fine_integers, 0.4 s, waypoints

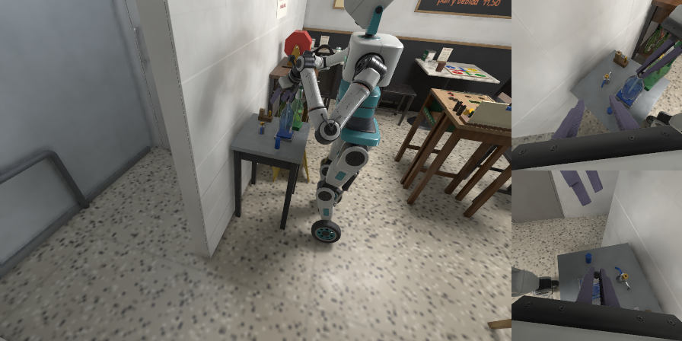R 399 4 958, 22 56 -80, 93 -36 0, 13. L 428 196 1026, 45 -37 -81, -64 -77 0, 60. Base. Camera 214 1317 1496, 21 -74 -64, -95 -30 4
39942,435,95809,-22107,-15142,-7459,1284,42810,19586,102618,26395,-9532,8508,5990,0,0,0

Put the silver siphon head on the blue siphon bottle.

40005,443,95742,-22160,-15157,-7374,4801,42816,19580,102656,26395,-9531,8509,5990,-27,-7,-1
